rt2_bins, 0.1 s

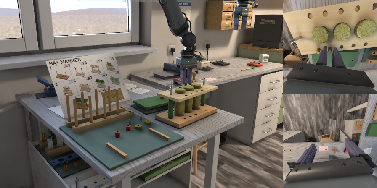R 254 -299 1152, 0 0 -100, 0 100 0, 94. L 254 242 913, 0 0 -100, 35 94 0, 21. Base. Camera -493 1309 1253, 67 -68 -30, -71 -71 0

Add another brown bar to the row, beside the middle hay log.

0 128 128 128 128 128 128 0 131 134 135 129 129 128 199 128 128 128
